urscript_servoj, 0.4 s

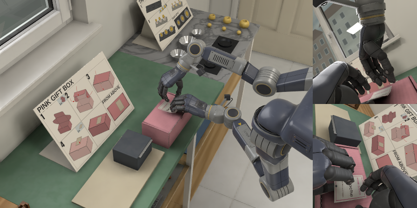R joints -20 68 -11 33 36 -76 -46, 620 115 126, -1 -3 -100, 32 95 -3, 27, tips 15 26 124, 21 68 125, 4 68 125, -13 68 121, -27 71 109. L joints -89 18 71 92 -98 -46 85, 564 136 123, 73 30 -62, -51 -38 -78, 19, tips 15 -27 124, 21 -62 125, 4 -61 125, -13 -62 121, -28 -64 109. Torso joints 532. Camera -306 964 1212, 57 -47 -67, -64 -77 0
servoj([-0.3433, 1.1924, -0.1988, 0.5755, 0.6243, -1.3227, -0.8066]) # right
rq_move(183) # right
set_thumb([0.015, 0.026, 0.124]) # right
set_index([0.021, 0.068, 0.125]) # right
set_middle([0.004, 0.068, 0.125]) # right
set_ring([-0.013, 0.068, 0.121]) # right
set_little([-0.027, 0.071, 0.109]) # right
servoj([-1.5499, 0.3119, 1.2308, 1.5993, -1.7036, -0.7945, 1.4844]) # left
rq_move(204) # left
set_thumb([0.015, -0.027, 0.124]) # left
set_index([0.021, -0.062, 0.125]) # left
set_middle([0.004, -0.061, 0.125]) # left
set_ring([-0.013, -0.062, 0.121]) # left
set_little([-0.028, -0.064, 0.109]) # left
set_torso([0.532])

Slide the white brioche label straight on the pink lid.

servoj([-0.3737, 1.1758, -0.2051, 0.5390, 0.6151, -1.2688, -0.8048]) # right
rq_move(182) # right
set_thumb([0.015, 0.025, 0.124]) # right
set_ring([-0.013, 0.069, 0.121]) # right
servoj([-1.5468, 0.3138, 1.2301, 1.5973, -1.7042, -0.7927, 1.4831]) # left
rq_move(211) # left
set_thumb([0.015, -0.029, 0.124]) # left
